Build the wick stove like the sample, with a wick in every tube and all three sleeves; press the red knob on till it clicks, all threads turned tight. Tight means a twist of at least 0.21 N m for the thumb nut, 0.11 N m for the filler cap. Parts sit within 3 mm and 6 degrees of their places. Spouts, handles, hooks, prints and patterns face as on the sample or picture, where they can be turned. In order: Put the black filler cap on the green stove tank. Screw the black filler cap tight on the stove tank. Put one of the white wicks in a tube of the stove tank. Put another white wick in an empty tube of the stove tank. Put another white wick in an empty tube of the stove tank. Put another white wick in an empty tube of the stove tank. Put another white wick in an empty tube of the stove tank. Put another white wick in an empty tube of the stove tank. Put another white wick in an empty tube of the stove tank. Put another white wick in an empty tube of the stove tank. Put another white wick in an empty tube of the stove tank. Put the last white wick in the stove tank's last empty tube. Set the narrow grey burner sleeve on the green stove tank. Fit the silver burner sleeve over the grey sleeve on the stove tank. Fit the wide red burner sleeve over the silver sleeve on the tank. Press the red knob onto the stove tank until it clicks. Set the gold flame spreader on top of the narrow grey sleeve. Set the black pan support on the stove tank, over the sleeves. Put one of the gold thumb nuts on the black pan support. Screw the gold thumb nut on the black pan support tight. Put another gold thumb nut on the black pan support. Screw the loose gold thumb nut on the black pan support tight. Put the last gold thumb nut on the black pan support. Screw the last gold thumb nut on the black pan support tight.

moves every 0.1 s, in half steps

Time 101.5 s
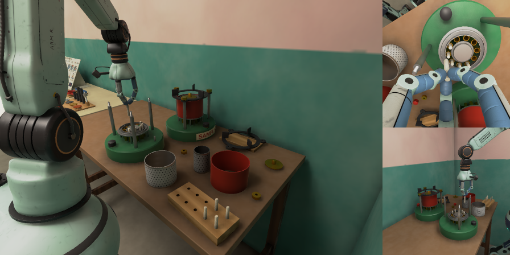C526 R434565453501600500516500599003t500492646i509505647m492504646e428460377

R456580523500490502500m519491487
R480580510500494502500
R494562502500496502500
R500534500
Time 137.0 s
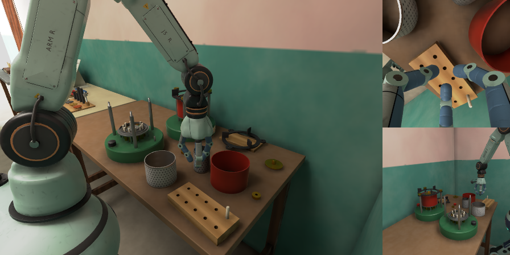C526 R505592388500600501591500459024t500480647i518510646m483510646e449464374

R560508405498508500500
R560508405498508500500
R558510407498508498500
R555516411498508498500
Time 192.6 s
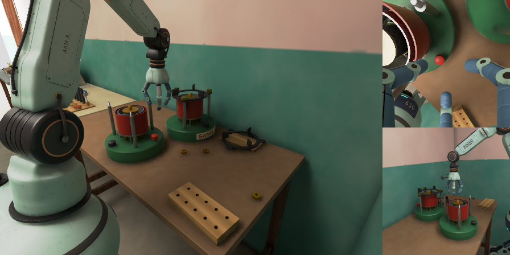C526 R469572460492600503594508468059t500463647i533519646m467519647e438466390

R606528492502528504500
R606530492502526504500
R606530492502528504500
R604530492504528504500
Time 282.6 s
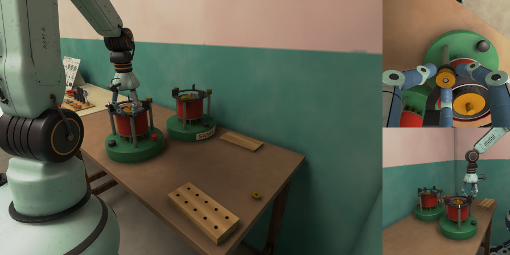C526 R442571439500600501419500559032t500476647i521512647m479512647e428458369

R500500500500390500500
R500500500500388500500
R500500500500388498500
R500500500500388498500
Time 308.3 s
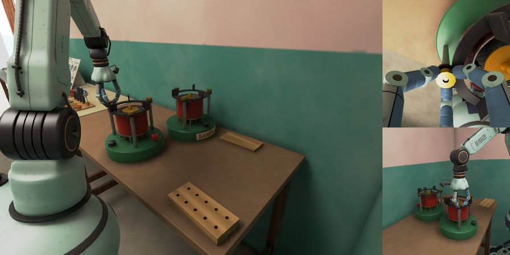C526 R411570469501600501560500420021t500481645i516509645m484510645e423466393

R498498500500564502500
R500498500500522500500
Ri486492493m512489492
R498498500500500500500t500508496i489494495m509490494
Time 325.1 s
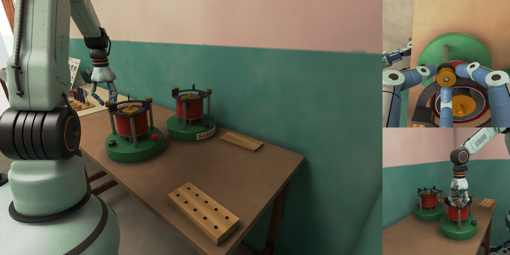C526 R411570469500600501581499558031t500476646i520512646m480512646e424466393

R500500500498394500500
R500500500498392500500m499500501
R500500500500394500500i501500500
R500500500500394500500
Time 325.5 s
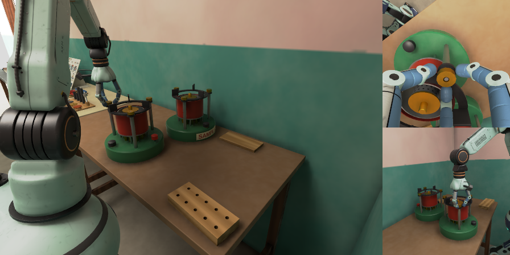C526 R411570469500600500525500597032t500476647i520512646m479512647e423466393

R500500500500392500500
R500500500500392500500
R500500500500394500500
R500500500500394500500
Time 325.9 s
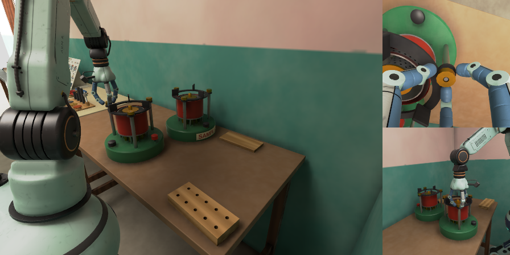C526 R411570469500600501448499585033t500476647i521512646m479512647e424466393

R500500500500394498500
R500500500500394498500
R500500500500394500500
R500500500500394500500
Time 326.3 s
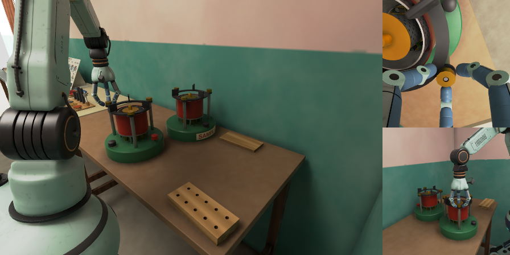C526 R411570469500600501403500522033t500476647i521512646m479512647e424466393

R500500500500394500500
R500500500500394500500
R500500500500394500500
R500500500500394498500
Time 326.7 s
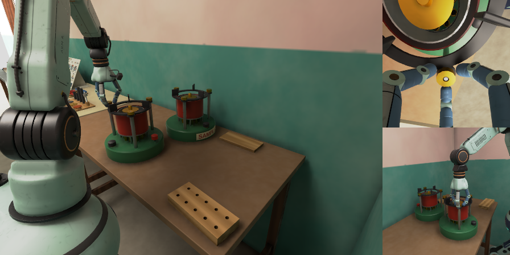C526 R411570469500600501422500437033t500476647i521512646m479512647e424466393

R500500500500396498500
R500500500500418500500
R500500500500458500500
hold
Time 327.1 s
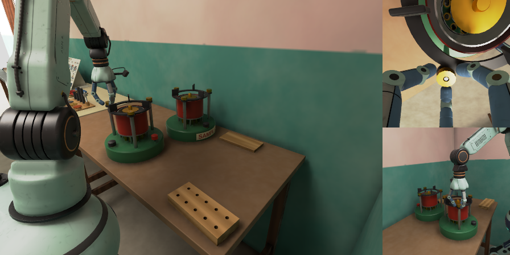C526 R411570469500600501468501405033t500476647i521512646m479512647e423466393

hold
hold
hold
R500502500
hold
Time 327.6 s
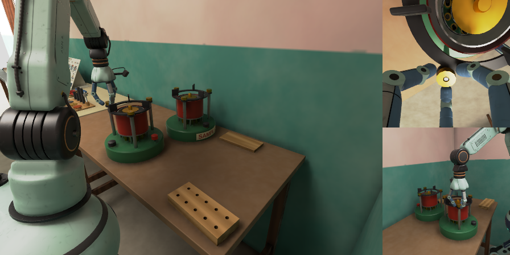C526 R411571469500600501468501405033t500476647i521512646m479512647e423466393

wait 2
Rt500506500i496498501m505497500
hold
Ri496498500
R500500500500506500500t500503498i497498498m503498498
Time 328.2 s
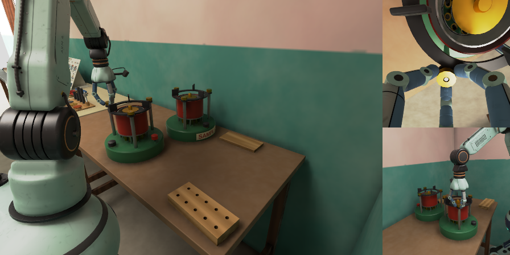C526 R411571469500600501468501405025t500480647i518510647m482510647e423466393

R500500500500542500500t500502499i498499499m502499499
R500500500500580500500i498499500
R500500500500598500500t500503499i497499499m503498499
R500500500500602502500t500509496i489494495m511493495
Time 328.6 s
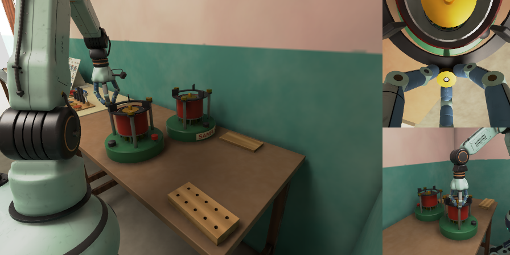C526 R411571469501600501427501432024t500480647i518509647m483510647e423466393

R500500500500602502500t500515493i481491489m518489490
R500500500500602500500t500515493i480491489m518488489
R500500500500602500500i481492490m517489490
R500498500500602500500t500513494i482493491m516489490
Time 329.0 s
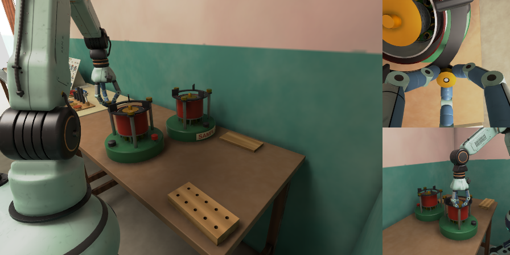C526 R411571469500600501400500492021t500482646i517508646m485510646e424466393

R500498500500602500500m516489491
R500500500500600500500t500512494i483494491m515489491
R500498500500602500500
R500498500500602500500
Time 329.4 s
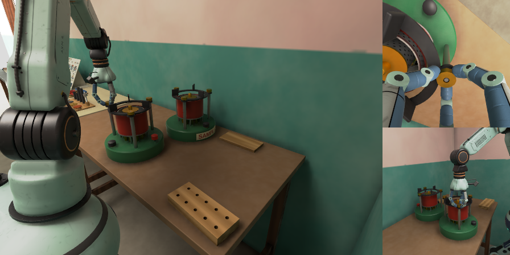C526 R411571469500600501429500570021t500482646i517508646m484510646e423466393

R500498500500602500500
R500498500500602502500
R500498500500602502500i482494491m516489490
R500498500500604500500
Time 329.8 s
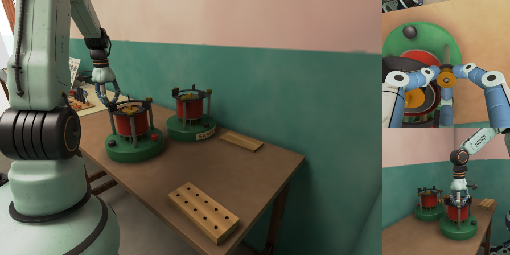C526 R411571469500600500497500600021t500482646i517508646m484509646e424466393

R500498500500602500500
R500498500500602500500
R500498500500602500500t500513494i481493490m517488489
R500498500502602500500
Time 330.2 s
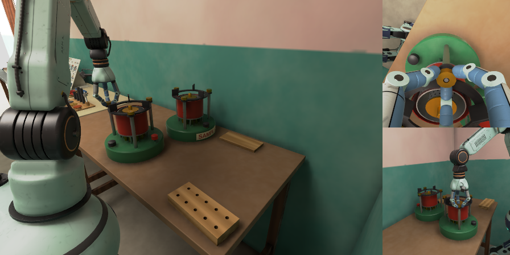C526 R411571469500600500567500574021t500482646i516509646m484509646e423466394

R500498500502602500500
R500498500500598500500
R500498500500578500500
R500498500500558500500
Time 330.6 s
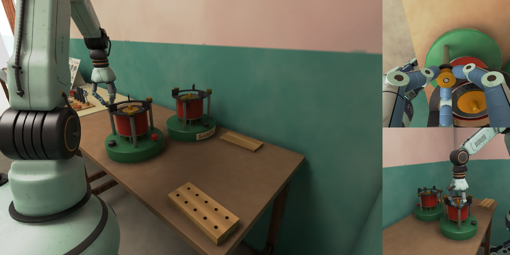C526 R411571469500600500599500515021t500482646i516509646m484509646e423466394

R500498500500550500500
R500498500500548500500
R500498498500546500500
R500498498502546500500
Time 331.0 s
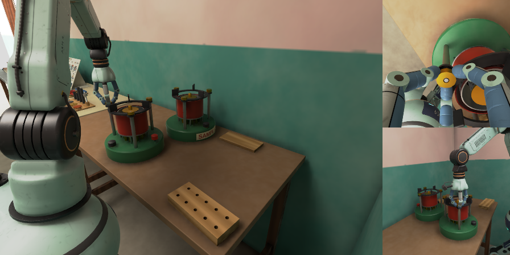C526 R411571469500600500598500479021t500482646i517508646m484510646e423466394

R500498500502546500500i480495490
R500498500500546500500
R500498500500546500500
R500498500500548500500
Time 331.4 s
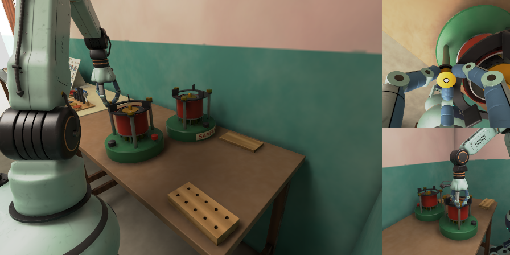C526 R411571469500600501585500447021t500482646i517508646m485511646e423466394

R500498500500548500500
R500498500500546500500i478497490m515483490
R500498500500546500500
R500498500500548500500m512481490
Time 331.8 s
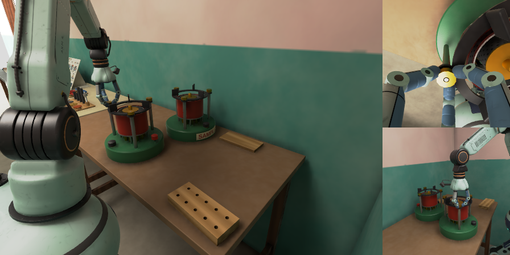C526 R411571469500600500562500421021t500482646i516509646m487513646e423466393

R500498500500548500500
R500498502500544500500t500512494i481497491m509481491
R500498502500528500500t500512495i482497492m508481492
Rt500511495i483498493m507480492
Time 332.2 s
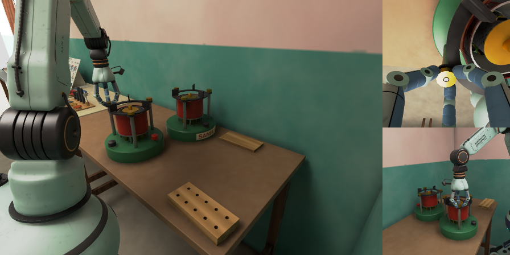C526 R411571469500600500537500407021t500481646i516509646m488514646e423466394

Rm506479492
Ri484498493
Rt500509496i489497495m507487494
Rt500503499i496500499m502495499
Rt500499500i501501500m499500500
Rt500497500i502502500m497501500
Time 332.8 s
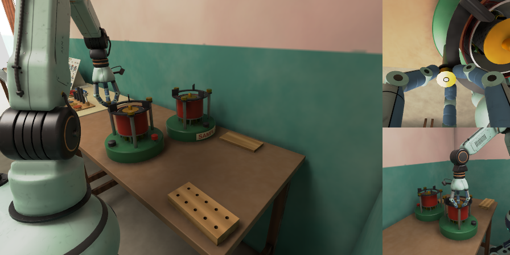C526 R411571469500600501536500407023t500480647i517509646m488515646e423466393

R500498500t500495500i504503500m495501500
Rt500492500i507504500m490501500
R500496500t500495500i506503500m489499500
R500476500m493499500
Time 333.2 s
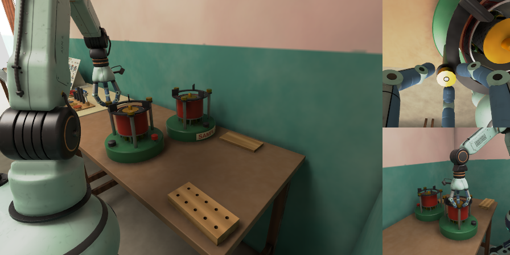C526 R411570469500600500536500407038t500472647i523513646m479516646e423466393

R500450500i501501500m497498500
R500424498
R500412498
R500422500
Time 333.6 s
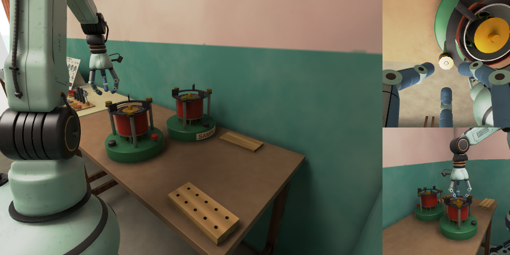C526 R411558469500600501536501407040t500472647i524514646m476514646e424463387

R500444500
R500472502
R500492502
hold
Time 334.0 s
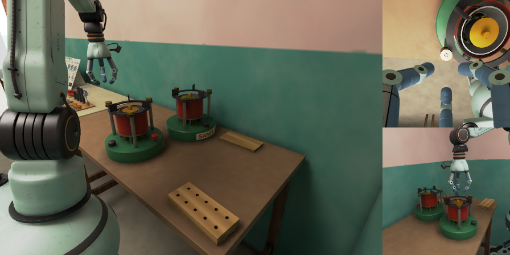C526 R411548469500600501536500407040t500472647i524514646m476514646e424462385

hold
hold
hold
hold
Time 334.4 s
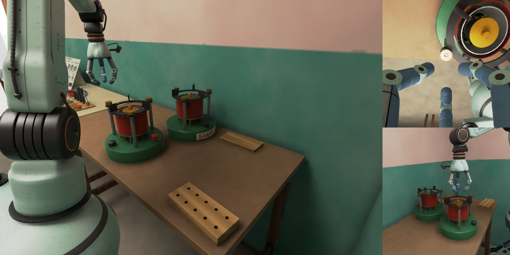C526 R411548469500600500536500407040t500472647i524514646m476514646e424462386

hold
hold
hold
hold
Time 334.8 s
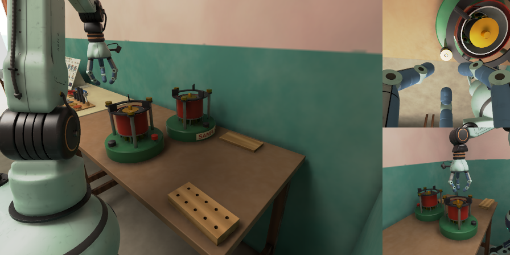C526 R411548469500600500536500407040t500472647i524514646m476514646e424462386

done
